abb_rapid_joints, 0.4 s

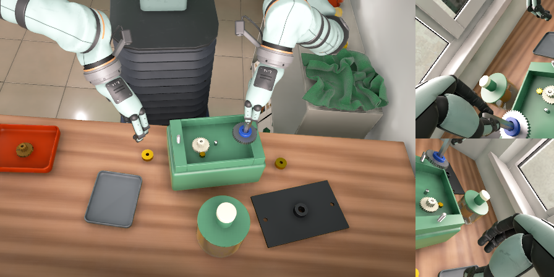R joints 105 62 -88 109 -119 57 -150, 539 -88 188, 1 1 -100, 84 54 2, 34, tips 13 16 105, 18 63 105, 3 63 105. L joints 64 41 -22 107 94 -121 70, 550 141 215, 0 1 -100, -92 39 0, 0, tips 13 -30 105, 13 -49 105, 5 -37 53. Torso joints 219. Base. Camera 957 -42 791, -53 13 -84, 12 99 8
T_ROB_R: MoveAbsJ [105.0,62.5,-88.0,108.9,-118.6,57.4,-149.6], vmax, fine, tool0;
T_ROB_R: g_MoveTo 34.3;
T_ROB_R: Set_thumb [13.0,15.9,104.9];
T_ROB_R: Set_index [18.2,62.9,105.4];
T_ROB_R: Set_middle [3.3,62.7,105.2];
T_ROB_L: MoveAbsJ [64.1,41.3,-21.8,107.1,93.7,-121.0,69.6], vmax, fine, tool0;
T_ROB_L: g_MoveTo 0.2;
T_ROB_L: Set_thumb [13.0,-30.0,104.6];
T_ROB_L: Set_index [13.3,-48.7,105.3];
T_ROB_L: Set_middle [5.5,-37.0,53.2];
Set_torso [218.8];
Set_base [0.0,0.0,0.0];

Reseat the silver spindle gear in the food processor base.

T_ROB_R: MoveAbsJ [105.1,66.5,-87.8,109.2,-114.7,57.3,-154.8], vmax, fine, tool0;
T_ROB_R: g_MoveTo 34.4;
T_ROB_R: Set_thumb [13.2,15.6,104.9];
T_ROB_R: Set_index [18.2,63.0,105.4];
T_ROB_R: Set_middle [3.4,62.4,105.2];
T_ROB_L: MoveAbsJ [65.1,35.7,-27.9,109.6,88.9,-121.4,76.9], vmax, fine, tool0;
T_ROB_L: g_MoveTo 0.0;
T_ROB_L: Set_thumb [13.7,-43.0,99.6];
T_ROB_L: Set_index [15.4,-36.4,100.9];
T_ROB_L: Set_middle [5.4,-36.9,53.7];
Set_torso [218.0];
Set_base [0.0,-0.1,0.0];
